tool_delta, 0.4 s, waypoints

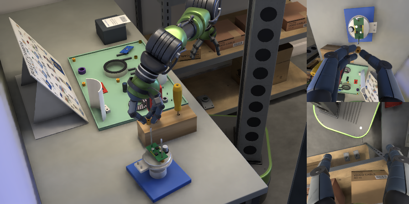R 215 1246 1900, -8 99 -15, -95 -12 -29, 126, tips 0 -75 146, 12 74 147, -12 74 147. L -53 831 945, 4 100 3, -91 5 -41, 4, tips 0 12 145, 12 -12 147, -12 -7 146. Base. Camera 1902, -3 63 77, 100 4 0

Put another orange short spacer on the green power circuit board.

R500500500500500500500i500500500m500500500 L509500508503505500496t500498499i500504498m500500501 B500500500
